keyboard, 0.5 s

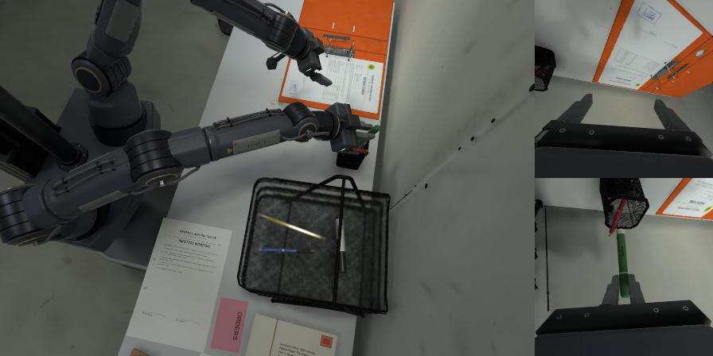R 248 747 422, 83 52 18, -13 -12 98, 16. L 151 776 664, 59 78 24, -18 -16 97, 110. Camera 971, -1 93 37, 100 1 0

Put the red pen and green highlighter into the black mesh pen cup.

R> d2 f6 w4 k2 q1 l2 x16
